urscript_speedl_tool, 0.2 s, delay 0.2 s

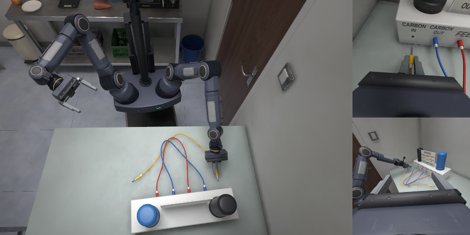R -362 741 476, 89 18 -41, -43 8 -90, 110. L 259 1075 242, 10 64 -77, -99 0 -12, 13. Base. Camera 1130, 3 88 47, 100 -4 0

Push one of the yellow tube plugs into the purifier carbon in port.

speedl(in_tool([0.000, 0.000, 0.000, 0.00, 0.00, 0.00]), a=5) # right
rq_move(0) # right
speedl(in_tool([-0.001, 0.001, 0.002, 0.00, 0.00, 0.00]), a=5) # left
rq_move(255) # left
set_base([0.000, 0.000, 0.00])
